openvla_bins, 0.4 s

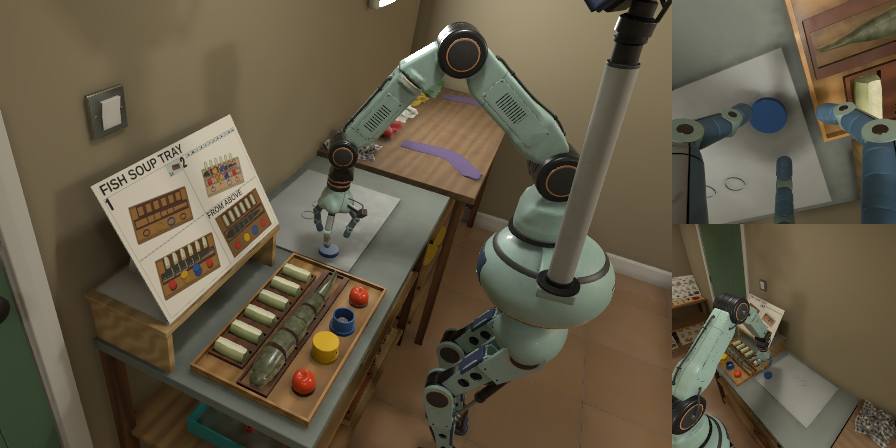R -12 27 1364, -12 82 56, -96 6 -29, 69, tips 0 -42 147, 37 22 147, -36 21 147. Base. Camera 885, 11 -82 -56

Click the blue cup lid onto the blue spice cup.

125 139 162 126 129 128 124 128 128 128 128 128 128 128 128 128 128 128 128
